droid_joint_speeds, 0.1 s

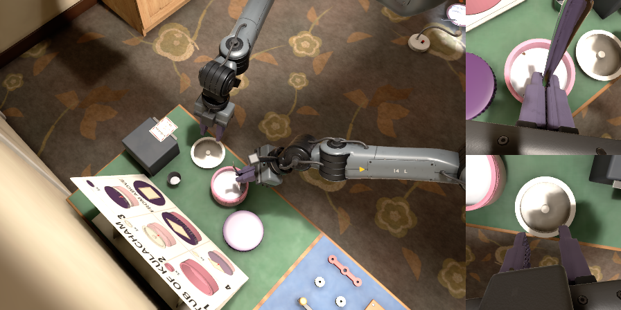R joints -14 4 -20 105 7 -78 -6, 366 -127 106, 20 7 -98, 34 -94 0, 36. L joints 19 34 -71 97 -8 -35 -137, 401 23 100, 45 -46 -77, -71 -71 0, 6. Torso joints 594. Base. Camera 700 254 1109, -30 -27 -92, -70 72 2

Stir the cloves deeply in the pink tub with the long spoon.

[0.00, 0.00, 0.00, 0.00, 0.00, 0.00, 0.00, 0.62, 0.00, 0.00, 0.00, 0.00, 0.00, 0.00, 0.00, 1.00, 0.000, 0.000, 0.000, 0.00]
